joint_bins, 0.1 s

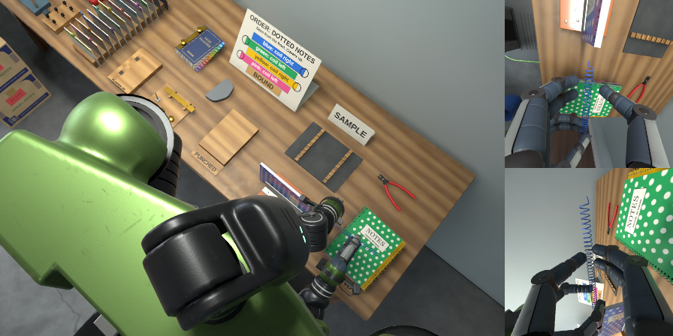R joints -56 -28 80 -134 -80 -42, 373 -124 173, 97 3 -24, -24 -6 -97, 8, tips 0 -12 145, 12 13 146, -12 13 146. L joints -52 -12 109 -41 -67 -118, 375 -27 170, 18 -4 -98, 98 5 17, 30, tips 0 24 145, 12 -23 147, -12 -23 147. Torso joints 826. Base. Camera 33 -53 1336, 26 23 -94, 65 -76 -1

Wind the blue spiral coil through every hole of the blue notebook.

127 128 128 128 128 128 0 128 128 128 128 128 128 128 128 128 139 123 133 138 129 116 60 128 128 128 128 128 128 128 128 128 128 128 128 128
